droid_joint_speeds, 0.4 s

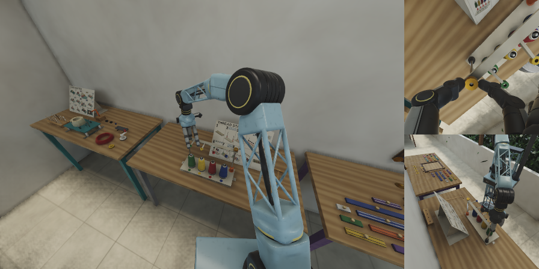R joints -11 37 22 83 -15 63 -165, 734 326 234, 1 0 -100, -93 -37 0, 24, tips 0 -25 177, 30 125 157, 0 23 179, -30 124 157. Torso joints 487. Base. Camera 26 207 827, 77 3 -64, 3 -100 0

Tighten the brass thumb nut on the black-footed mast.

[0.00, 0.00, 0.00, 0.00, 0.00, 0.00, 0.00, 0.96, 0.000, 0.050, -0.030, 0.000, -0.025, 0.020, 0.000, -0.084, -0.051, 0.000, -0.026, 0.018, 0.000, 0.000, 0.000, 0.000]
